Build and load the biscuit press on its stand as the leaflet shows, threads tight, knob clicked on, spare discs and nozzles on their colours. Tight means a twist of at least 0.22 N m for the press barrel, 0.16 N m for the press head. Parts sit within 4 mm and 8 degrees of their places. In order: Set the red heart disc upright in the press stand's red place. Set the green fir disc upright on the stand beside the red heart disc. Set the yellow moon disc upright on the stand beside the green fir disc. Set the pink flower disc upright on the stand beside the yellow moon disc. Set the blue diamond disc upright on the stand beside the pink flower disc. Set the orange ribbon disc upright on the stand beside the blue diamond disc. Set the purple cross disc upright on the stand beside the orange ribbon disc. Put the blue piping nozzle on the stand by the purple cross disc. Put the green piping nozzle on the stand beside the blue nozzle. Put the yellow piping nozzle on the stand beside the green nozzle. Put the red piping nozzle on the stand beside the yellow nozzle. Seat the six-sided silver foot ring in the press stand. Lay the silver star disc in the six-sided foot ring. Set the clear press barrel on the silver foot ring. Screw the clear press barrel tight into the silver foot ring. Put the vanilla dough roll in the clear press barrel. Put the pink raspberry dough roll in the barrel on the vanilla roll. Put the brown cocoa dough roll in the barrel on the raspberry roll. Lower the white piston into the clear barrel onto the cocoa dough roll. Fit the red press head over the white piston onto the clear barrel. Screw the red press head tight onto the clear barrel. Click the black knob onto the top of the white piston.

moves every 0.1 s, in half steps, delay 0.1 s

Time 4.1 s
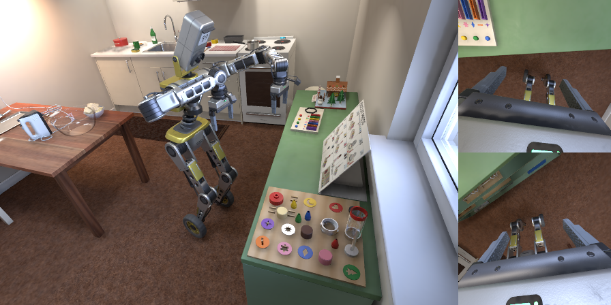C536 R479641499500600500442500419110e417598464 L549649544500600500442500419110e538601615

hold
R500494500 L500494500
R500482500e500482500 L500482500e500482500
R500470500e500468500 L500470500e500468500
R500468500e500466500 L500468500e500466500
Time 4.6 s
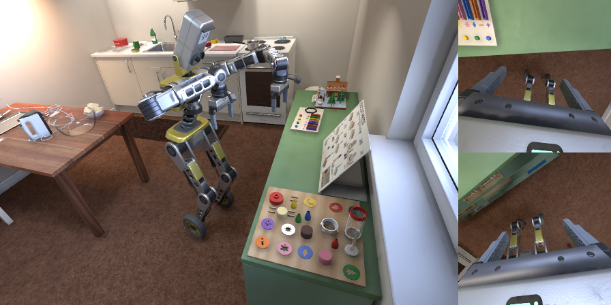C536 R479638499500600500442500419110e417597464 L549646544500600500442500418110e538600615

R500480500e500480500 L500482500e500480500
hold
L500500500
hold
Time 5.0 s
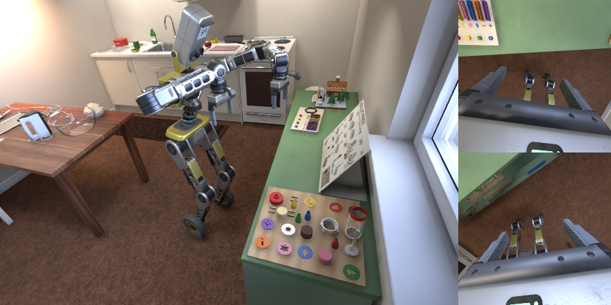C536 R479634499500600500442500419110e417592464 L549643544500600500442500418110e538595615

hold
R500500500
B501500498
B504500493
B508500485
B512500476
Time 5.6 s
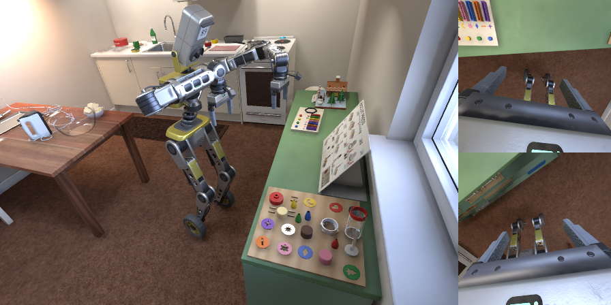C536 R479634499500600500441500419110e417592463 L549643543500600500442500419110e539595613

B516499468
R499500498 L499500498 B520499460
B523499453
B526499447
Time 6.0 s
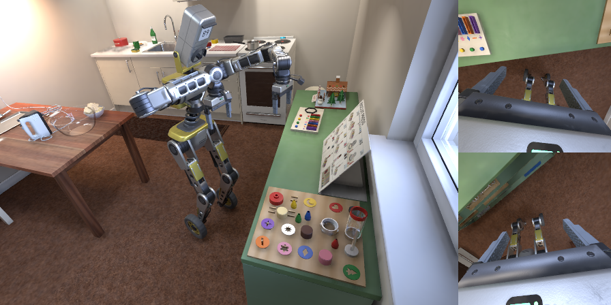C536 R475634490500600500434500425110e411592461 L550643527500600500434500425110e546595599

B530499441
L501500498 B533498435
B535498430
R498500499 B537497426
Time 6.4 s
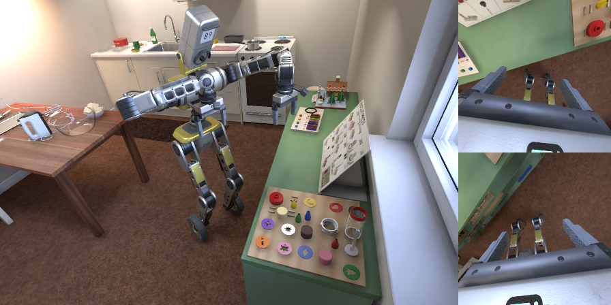C536 R468634475500600500422500438110e399592457 L548643498500600500422500437110e556595569

L498500499 B538497422
B540497419
B541497418
B541497417
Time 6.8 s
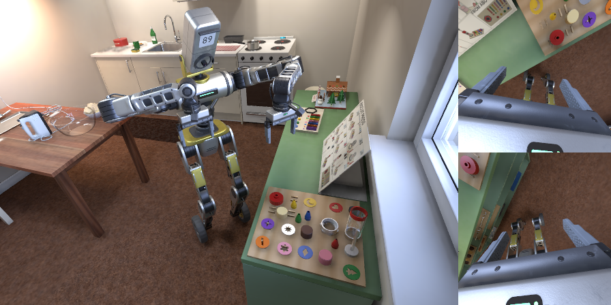C536 R453634457500600500410500457110e382592456 L536643461500600500410500457110e561595528

B541497417
B541497417
B541497418
B540497421
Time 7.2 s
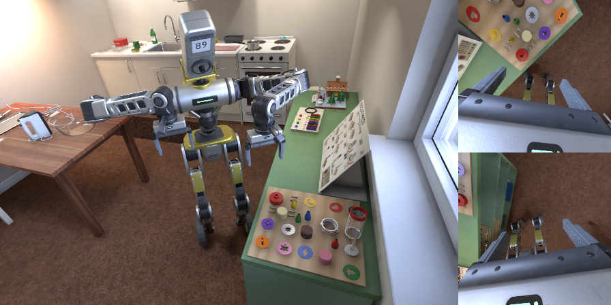C536 R436634443500600500402500478110e364592458 L518643429500600500403500478110e556595484

B538497424
B536497428
B533498432
B531498437
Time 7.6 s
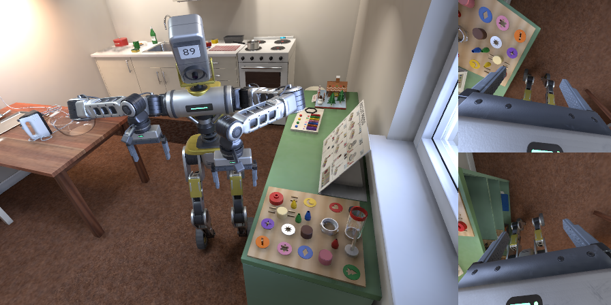C536 R412634432500600500400500504110e349592464 L488643397500600500400500504110e541595445

B528499443
R500500500 B525499450
B521499457
B518499465
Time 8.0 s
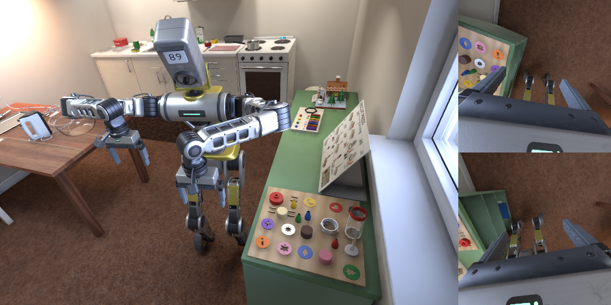C536 R397634429500600500402500520110e339592472 L466643383500600500402500520110e525595419

L502500501 B514500472
R502500501 L504500501 B510500480
B506500488
R502500501
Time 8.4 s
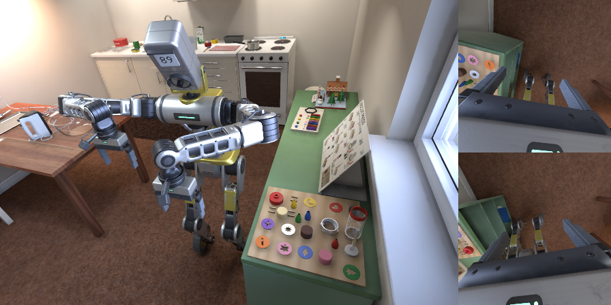C536 R387634428500600500405500530110e334592476 L451643375500600500405500530110e515595407

hold
hold
hold
hold
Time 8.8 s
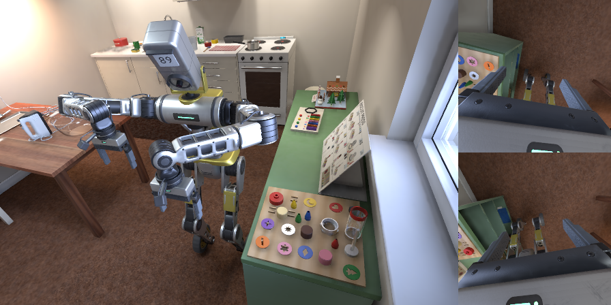C536 R386634428500600500405500531110e334592476 L450643374500600500405500530110e514595406

hold
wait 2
L514496502498494499460
L532492503496488501460
L558486502493480502461
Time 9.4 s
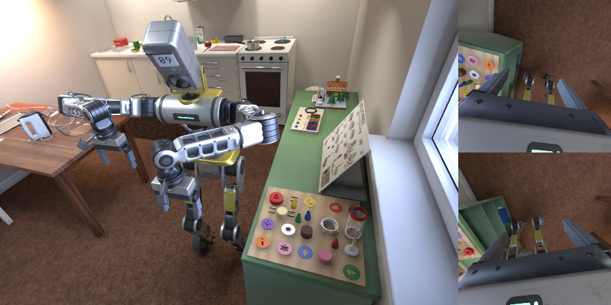C536 R386634428500600500405500531110e334592476 L452643374500600499404500528083e515595406

L578482504489470501500
L592478506489466501500
L596476507489464501500
L596476507487464500500
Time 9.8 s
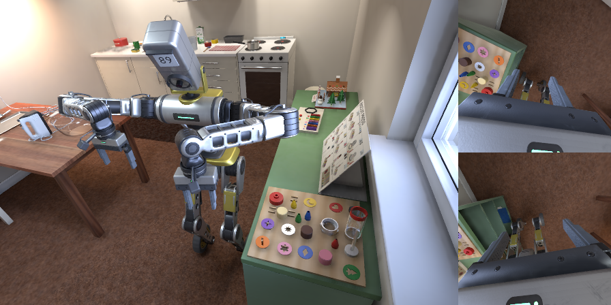C536 R386634428500600500405500531110e334592476 L466639375500600492400501510060e530594412

L596476507488464499500e572502546
L596476507488464497500e564504546
L596478507488466497500e557510546
L596478505489466495500
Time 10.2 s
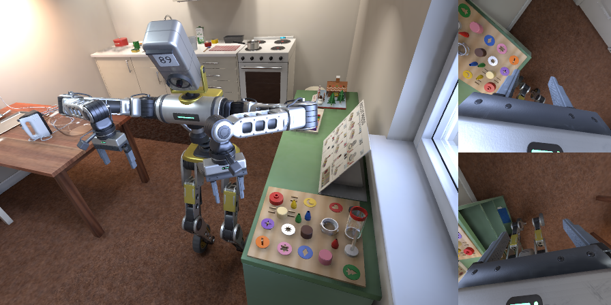C536 R386634428500600500405500531110e334592476 L490633377504598482402500479060e546595421

L596478505491464495500
L596478507491464495500
L590478507489468495500
L567482505491476495500
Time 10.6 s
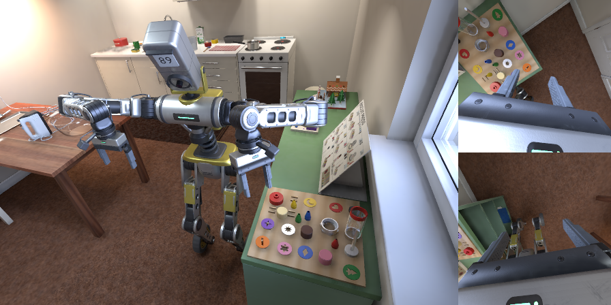C536 R386634428500600500405500531110e334592476 L510629378512596477411500455060e557599431

L543488504495484496500
L520494502
hold
L500500500500500500500
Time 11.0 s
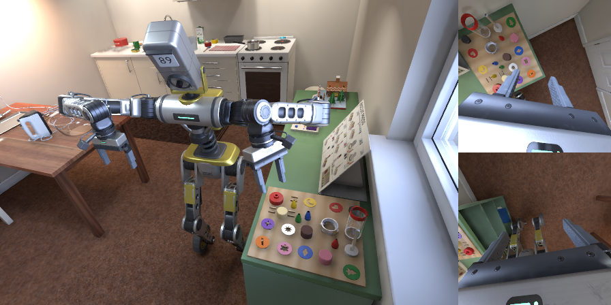C536 R386634428500600500405500531110e334592476 L519626379516595475416500446060e561602435

hold
B499500500
B491500501
B478500502
B463500503
B451500504
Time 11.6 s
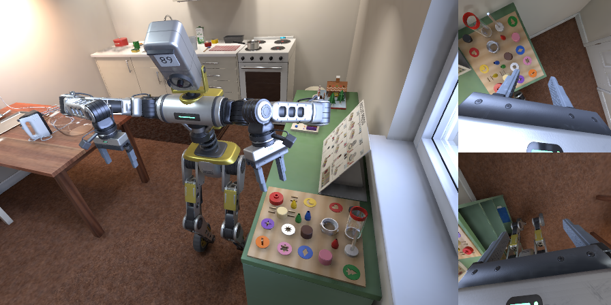C536 R388635431500600500405500531110e335592479 L520627382516595475416500446060e562602439

B444500505
B443500506
B448499505
B457499504
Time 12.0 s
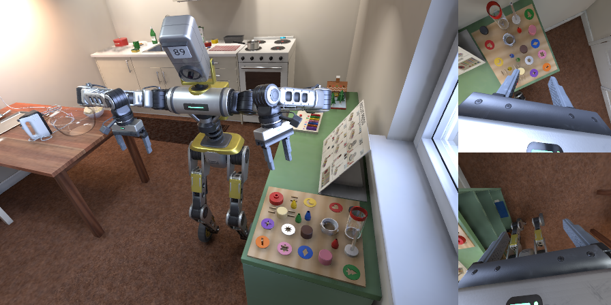C536 R396634452500600500404500529110e342592499 L529626406517595475417500444060e570602462

B470500503
B485500501
hold
hold
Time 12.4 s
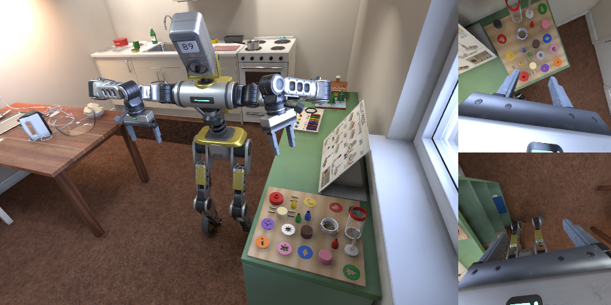C536 R401634466500600500404500528110e346592512 L534626420517595475417500444060e575602477

hold
hold
hold
hold
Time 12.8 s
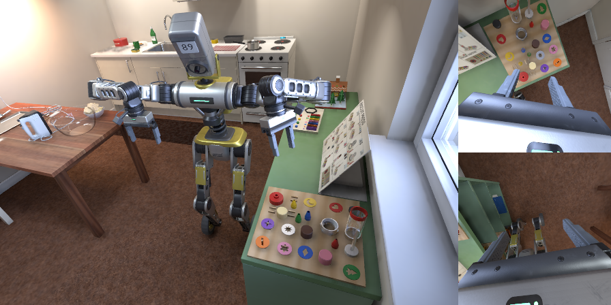C536 R400634465500600500404500528110e346592511 L533627419517595475417500444060e575602476

L508510502498496499500
L519524506497490497500
L533544509495480494500
L544558513494472492500
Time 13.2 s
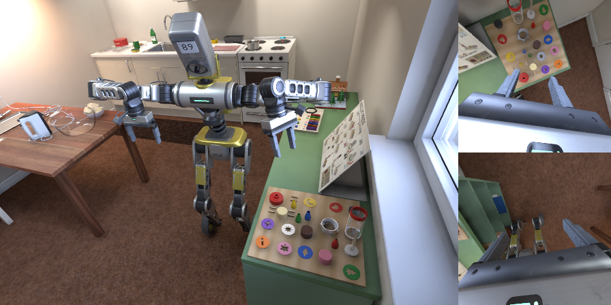C536 R400634465500600500404500528110e346592511 L535629420519595475419500441060e576604478

L552568515492468491500
L555570518492468491500
L555570518492468491500
L557572519492466491500
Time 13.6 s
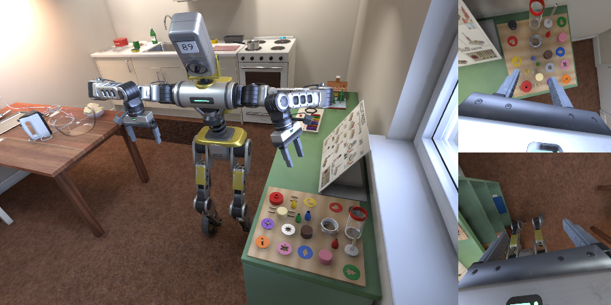C536 R400634465500600500404500528110e346592512 L546643423530592475434501425060e580612484

L559572519493466490500
L561572520495466490500
L562570522497466489500
L562568522497466489500
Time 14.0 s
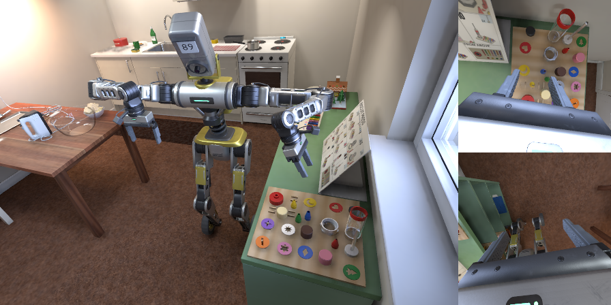C536 R400634465500600500404500528110e346592512 L557656427541589478453500412060e584618491

L560566522495468488500
L557564521495468490500
L547552516496474491500
L534538512498482493500
